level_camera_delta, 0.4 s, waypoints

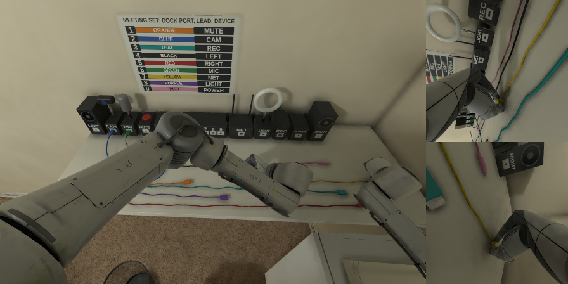R 620 618 378, 64 77 -1, 3 -1 100, 1, tips 16 38 134, 17 63 136, 7 47 75, -11 44 67. L 111 618 396, -64 77 2, -3 0 -100, 1, tips 17 -39 134, 17 -64 136, 7 -48 75, -11 -43 67. Base. Head 0 47. Camera 633, 0 73 68, 100 0 0

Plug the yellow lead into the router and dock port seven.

R499490500499500501499t504529487i506468484m500500496r500501496 L502488500499500500499t503469487i507532485m500500496r500499496 B500500500 E500500
